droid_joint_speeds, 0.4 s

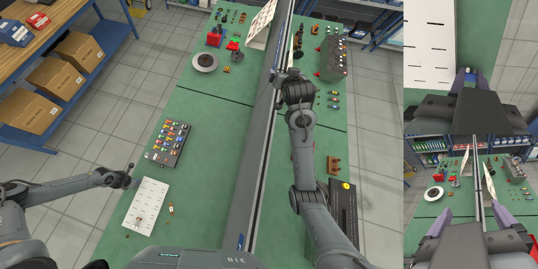R joints 25 21 -11 105 0 -70 21, 684 -314 511, 85 -19 -49, -16 -98 9, 94. L joints 40 62 -108 87 -24 -18 -94, 238 425 24, 0 0 -100, 36 93 0, 28. Torso joints 717. Base. Camera 216 3 974, 36 2 -93, 6 -100 0

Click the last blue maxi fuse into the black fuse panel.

[0.00, 0.00, 0.00, 0.00, 0.00, 0.00, 0.00, 0.00, 0.04, 0.15, 0.13, 0.22, -0.17, -0.09, 0.45, 1.00, 0.001, 0.000, 0.000, 0.000]
